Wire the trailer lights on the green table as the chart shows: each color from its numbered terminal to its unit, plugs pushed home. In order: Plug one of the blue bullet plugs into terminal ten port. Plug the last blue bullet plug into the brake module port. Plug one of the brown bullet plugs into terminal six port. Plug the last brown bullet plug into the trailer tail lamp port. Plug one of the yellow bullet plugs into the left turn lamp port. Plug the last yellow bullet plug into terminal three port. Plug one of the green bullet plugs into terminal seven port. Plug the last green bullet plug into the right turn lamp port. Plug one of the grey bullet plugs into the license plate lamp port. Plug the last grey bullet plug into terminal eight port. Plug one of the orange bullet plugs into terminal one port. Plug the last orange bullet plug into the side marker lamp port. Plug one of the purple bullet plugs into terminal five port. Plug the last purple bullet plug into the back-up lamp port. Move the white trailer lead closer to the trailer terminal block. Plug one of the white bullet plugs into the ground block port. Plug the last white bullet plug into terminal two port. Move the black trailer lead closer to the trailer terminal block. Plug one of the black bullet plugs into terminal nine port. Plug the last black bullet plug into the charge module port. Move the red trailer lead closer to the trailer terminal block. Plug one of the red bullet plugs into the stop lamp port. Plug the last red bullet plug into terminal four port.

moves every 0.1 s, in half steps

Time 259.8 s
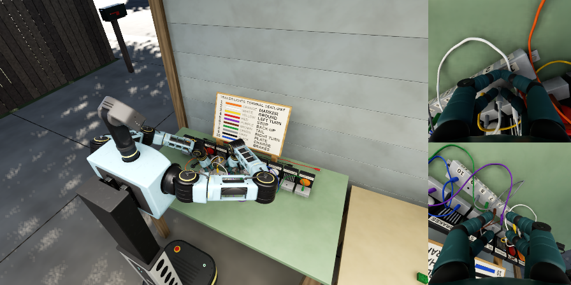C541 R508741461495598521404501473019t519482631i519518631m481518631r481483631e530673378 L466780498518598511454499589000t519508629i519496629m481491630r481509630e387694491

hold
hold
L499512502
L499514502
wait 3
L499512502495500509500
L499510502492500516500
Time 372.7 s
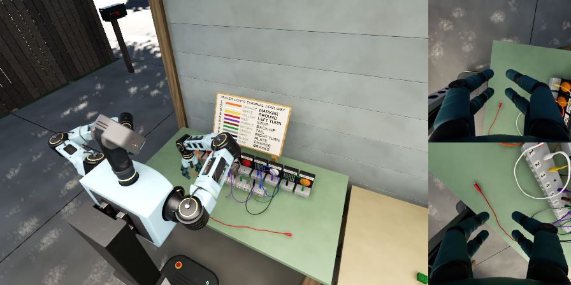C541 R450739456503600497594498534032t519477631i519526632m481528632r481474632e498651410 L367707477474595515539496592019t519518631i519483631m481482631r481517631e308663446

R548518495503550500500t500506499i500494499m500488499r500506499 L529526477509504518500
R548516495503548500500i500494499m500493499r500506499 L527526476509504518500
R549516494503548500500e523492485 L529528477509504518500e539518547
R550516489504548498500t500505499i500492498m500494498r500508498e523492485 L529528477509506518500e543504545
R553516486505550497500t500501500i500498500m500497500r500502500e524490483 L528526479510506516500e548488549
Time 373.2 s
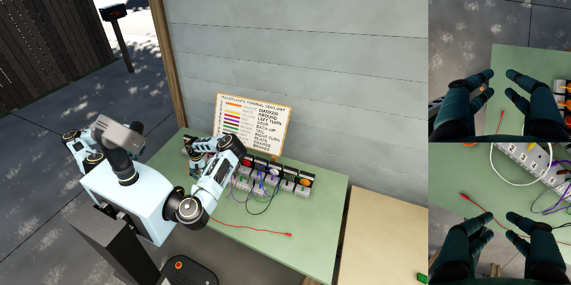C541 R460742455502600498600498499017t519483630i519517630m481517630r481483630e503650407 L372713473463590522542496590019t519518631i519483631m481482631r481517631e316667455

R555514483508550494500t500503499i500494498m500493498r500506498e526490480 L526526477509504518500e550480546
R559512478509548492500t500500501i500499500m500499500r500501500e525486479 L526526477509504518500e556476548
R561510475510546490500t500499501i500502501m500502501r500499501e523480478 L526526477509504518500e563476549
R564510469510546488500e529488474 L528526479509504518500e569478548
R568510467511546486500e533496472 L528526479509504518500e574482545
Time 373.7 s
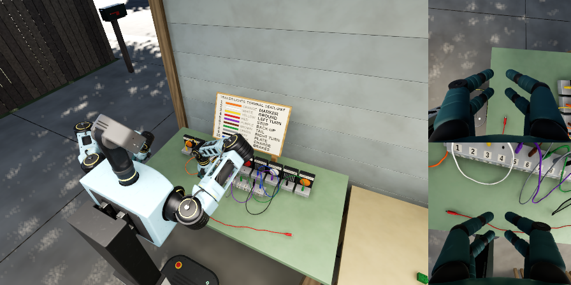C541 R472745451509600503593493465018t519483631i519517631m481517631r481483631e509647402 L378719470453583529546495589019t519518631i519483631m481482631r481517631e328663465

R569510463511544483500e538508469 L528526479509504518500e580484544
R570506461514544480500e543516466 L529526477509504518500e582486541
R571506457515542479500e546524463 L527528476510504516500e588490535
R571504454515540476500e543522463 L527528476510504516500e591492530
R572504453516540474500e540524463 L527528476510504516500e591496525
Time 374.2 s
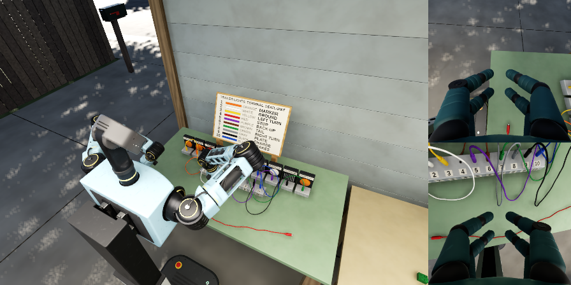C541 R487747443524597508577486438019t519483631i519518631m481517631r481483631e518650395 L383724466444574536549495587019t519518631i519483631m481482631r481517631e345660473

R572502450516538471500e535524467 L528528479507504516500e594500517
R573502448515536469500e535532464 L528528479507504516500e595504516
R573500446515534469500e536540462 L528530479509504518500e595508507
R574500444515534466500e533540462 L526530477509504518500e591510505
R574500441515534466500e530544463 L528530479509506518500e593514496
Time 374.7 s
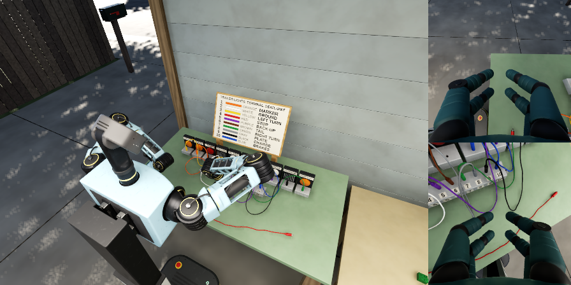C541 R503747433546588510555480419019t519483631i519518631m481517631r481483631e526656386 L389730462436564543552496585019t519518631i519483631m481482631r481517631e365661476

R574500441515534463500e524538468 L528530479507506516500e590512494
R574500441515532463500 L528530479507504516500e590518488
R572500443515532463500 L526532477509504515500e588520484
R572500443515532463500 L526532477510504516500e585524478
R571500442515532463500 L525532479510504516500e583524474
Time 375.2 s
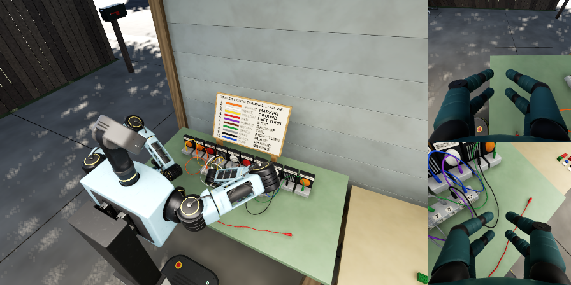C541 R519747421568573505529480406019t519483631i519518631m481517631r481483631e530662380 L394737458430552548555497583019t519518631i519483631m481482631r481517631e383665473

R571500442515532463500 L526532480509504518500e577526472
R569500443513532464500 L526534480507504516500e576526467
R569502443513532464500 L526536480507506516500e570532464
R571504442512532463500 L526538480509506515500e568532460
R569506440513532462500 L527538483509506515500e567532456
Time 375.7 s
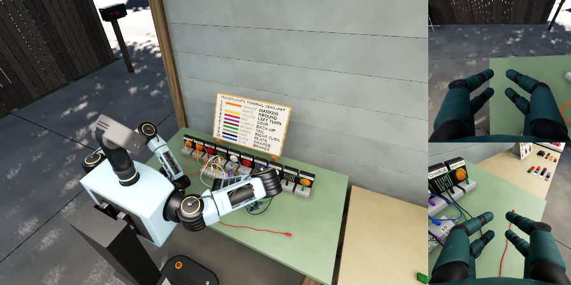C541 R534747409584554494503486401019t519483631i519518631m481517631r481483631e531665376 L400744454426540554558499581019t519518631i519483631m481482631r481517631e399671466

R568508439515532463500 L528542484509504515500e561536454
R565512436515532463500 L525546492507504513500e556534453
R560518435515532466500 L523548498505504509500e545534457
R541532433511526470500 L516548505503502505500
R519546433508520478500 L511544512
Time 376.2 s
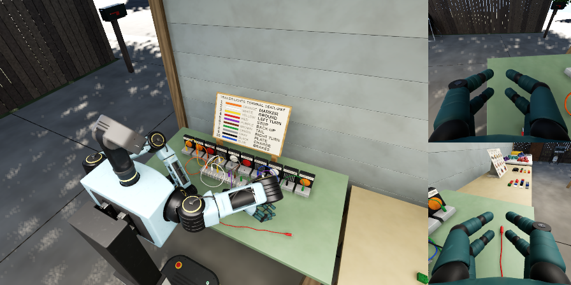C541 R547751396592534480479498402019t519483631i519518631m481517631r481483631e532672374 L405753453423530557560500580019t519518631i519483631m481482631r481517631e410678457

R497550441 L506538512
R485546455 L502528510
R487530471 L501518506
L499508502
hold
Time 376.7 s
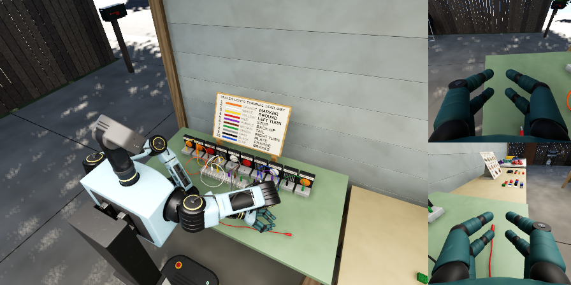C541 R545758388592531477476499403019t519483631i519518631m481517631r481483631e531679374 L406758455424531557560500580019t519518631i519483631m481482631r481517631e411682455

hold
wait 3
R494498501 L497500500
R493498502
L496500502
hold
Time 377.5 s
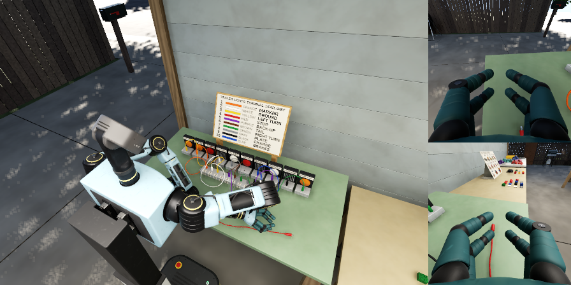C541 R545758389592531477476499403019t519483631i519518631m481517631r481483631e530680374 L406758455424531557560500580019t519518631i519483631m481482631r481517631e411682455

hold
hold
hold
B506494500
B516483499
B526470499
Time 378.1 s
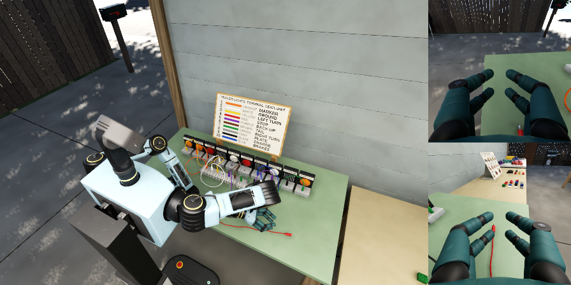C541 R547757389592531477476500403019t519483631i519518631m481517631r481483631e534680375 L408758456424531557560499580019t519518631i519483631m481482631r481517631e414682456

L510500500 B532464498
B533463498
B528470499
R490494497501500498500 B517482500
hold
